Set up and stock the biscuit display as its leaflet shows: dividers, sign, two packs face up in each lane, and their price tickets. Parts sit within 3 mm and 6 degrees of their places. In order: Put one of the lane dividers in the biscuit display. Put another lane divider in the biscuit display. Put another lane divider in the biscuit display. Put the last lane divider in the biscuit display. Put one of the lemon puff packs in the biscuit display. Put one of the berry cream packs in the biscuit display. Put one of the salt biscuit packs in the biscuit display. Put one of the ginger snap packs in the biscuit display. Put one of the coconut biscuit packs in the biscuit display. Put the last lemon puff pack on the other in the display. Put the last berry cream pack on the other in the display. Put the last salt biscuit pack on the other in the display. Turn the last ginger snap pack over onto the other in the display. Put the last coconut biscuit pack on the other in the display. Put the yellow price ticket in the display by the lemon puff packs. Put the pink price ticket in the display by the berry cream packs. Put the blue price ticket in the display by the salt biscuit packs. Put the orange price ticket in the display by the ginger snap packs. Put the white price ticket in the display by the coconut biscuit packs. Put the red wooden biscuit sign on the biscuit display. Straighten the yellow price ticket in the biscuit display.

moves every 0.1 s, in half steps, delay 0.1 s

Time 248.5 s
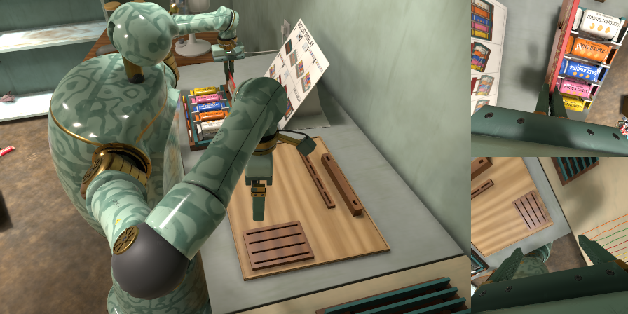C541 R509634374499600500497500400110e472596314 L491669555500600500402500481005e423629574

hold
L500500500
L499504502502498501500
L496508502
L497510500
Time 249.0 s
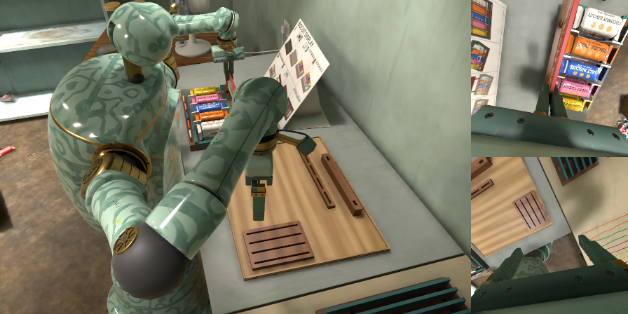C541 R509634374499600500497500400110e472596314 L491669555500600501402500481005e423628574

L499510502
L500510500
L500510500
L500510500
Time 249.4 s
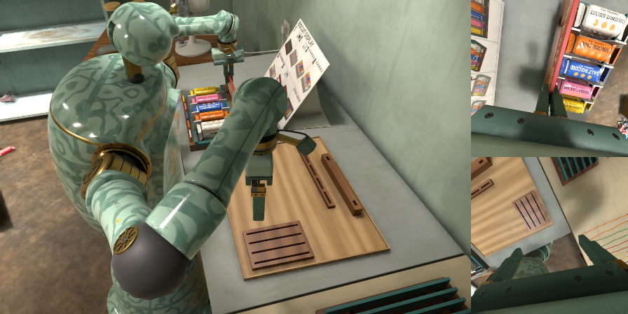C541 R509634374499600500497500400110e472596314 L491672555500600501402500480005e422629574

L498510499
L500510500
L499512502
L498516503
